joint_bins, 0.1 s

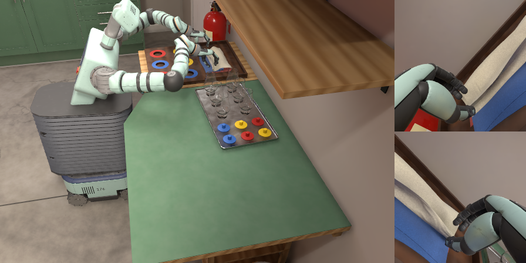R joints 115 49 -67 103 73 -103 110, 691 -34 49, 34 1 -94, 94 2 34, 21, tips 13 23 104, 18 56 105, 3 56 105. L joints 104 71 -58 115 73 -93 99, 683 174 48, 34 1 -94, -94 -1 -34, 22, tips 12 -22 105, 18 -57 106, 4 -56 106. Torso joints 31. Base. Camera 390 -1590 943, 11 75 -65, 99 -14 0

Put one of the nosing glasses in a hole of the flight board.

128 129 128 129 128 127 129 91 128 127 128 128 129 128 128 129 128 128 129 128 129 129 127 129 91 128 129 128 128 127 128 128 127 128 128 128 128 128
